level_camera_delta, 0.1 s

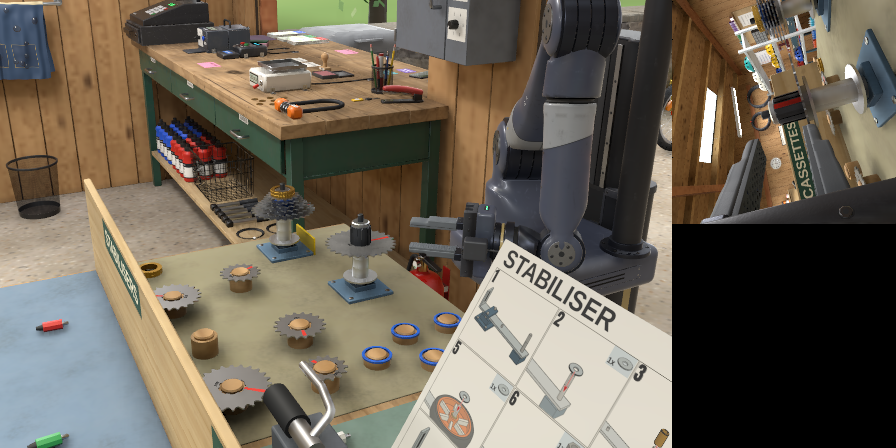R 130 468 1115, -97 0 24, -1 100 0, 33. Base. Camera 1457, 0 37 93, 100 1 0

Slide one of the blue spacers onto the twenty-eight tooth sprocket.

R502479500500500500521 B500500500
